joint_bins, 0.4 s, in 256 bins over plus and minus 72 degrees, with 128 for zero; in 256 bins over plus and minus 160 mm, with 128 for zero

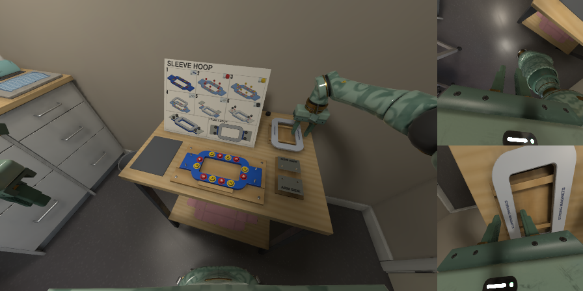R joints 97 37 -103 52 -110 93 2, 626 -359 35, 0 1 -100, 26 97 1, 42. L joints 110 100 -89 139 141 -124 82, 288 397 157, 0 0 -100, 0 -100 0, 20. Torso joints 290. Base. Head -1 48. Camera 164 -1 473, 66 -1 -75, -1 -100 0

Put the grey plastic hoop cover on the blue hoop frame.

127 128 128 127 128 127 128 98 128 128 128 128 128 128 128 47 128 128 128 128 128 128
